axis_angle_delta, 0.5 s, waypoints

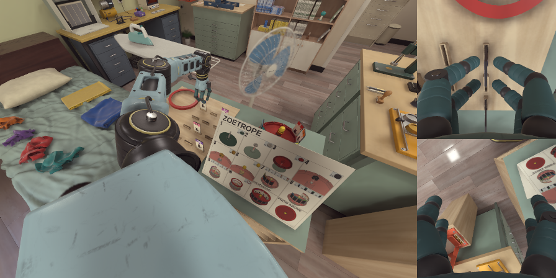R 418 -215 356, 0 0 -100, 0 100 0, 112, tips 19 -66 131, 19 66 131, -19 66 131, -19 -66 131. L 413 654 98, -1 0 -100, 90 44 -1, 16, tips 18 16 131, 19 -16 131, -19 -16 131, -19 16 131. Base. Head 59 54. Camera 91 64 623, 30 50 -81, 85 -52 0

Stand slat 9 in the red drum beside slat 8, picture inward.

right position: 0.0 0.0 0.0; rotation: 0.98 0.17 0.02 0.1
left position: 0.0 0.0 -1.8; rotation: 0.85 -0.49 -0.20 0.1; gripper: 0.0; thumb: 0.0 -0.8 0.0; index: 0.0 1.2 0.0; middle: 0.0 1.1 0.0; ring: 0.0 -0.9 0.0
base: 0.0 0.0 0.0
head: -0.1 -0.1
